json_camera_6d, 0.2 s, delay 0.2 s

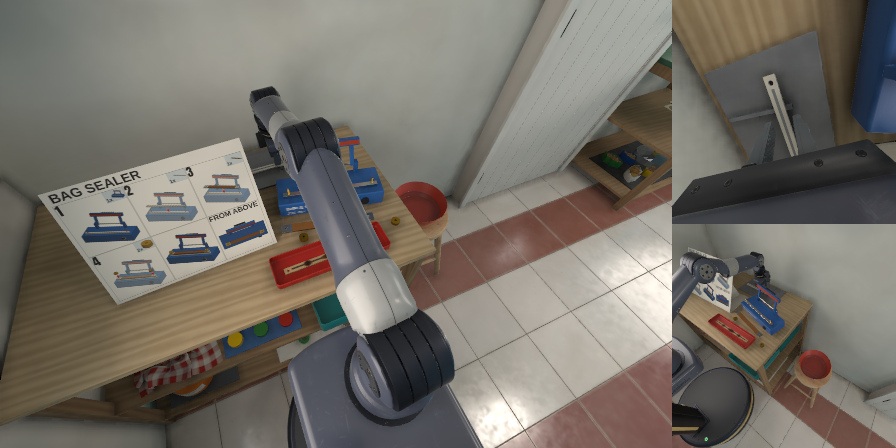R -198 -219 971, -7 44 90, 37 84 -38, 28. Base. Head -22 54. Camera 724, 0 -58 -81
{"arm": {"position": [-0.198, -0.219, 0.971], "rotation": [0.925, -0.310, 0.219, 0.374, 0.844, -0.384], "gripper": 0.028}, "base": [0.000, 0.000, 0.000], "head": [-0.379, 0.949]}

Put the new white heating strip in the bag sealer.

{"arm": {"position": [-0.199, -0.218, 0.974], "rotation": [0.925, -0.310, 0.219, 0.374, 0.845, -0.383], "gripper": 0.028}, "base": [0.000, 0.000, 0.000], "head": [-0.379, 0.949]}
